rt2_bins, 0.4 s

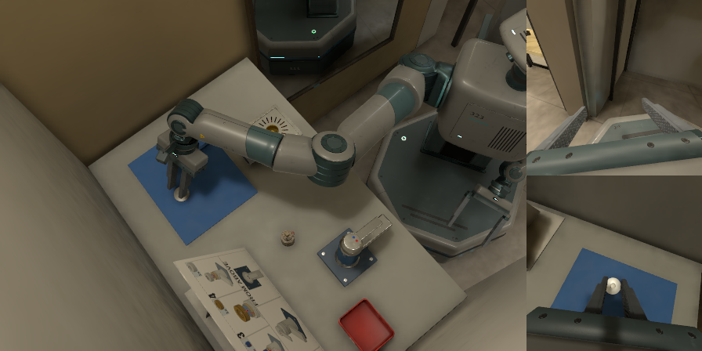R 589 -719 875, 41 -12 -90, -28 -96 0, 30. L 233 110 350, 84 -21 -50, -11 -97 23, 128. Base. Camera 900 -233 2150, -31 -21 -93, -39 92 -7

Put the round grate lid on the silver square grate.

0 128 128 125 128 128 128 195 128 128 128 128 128 128 0 128 128 128
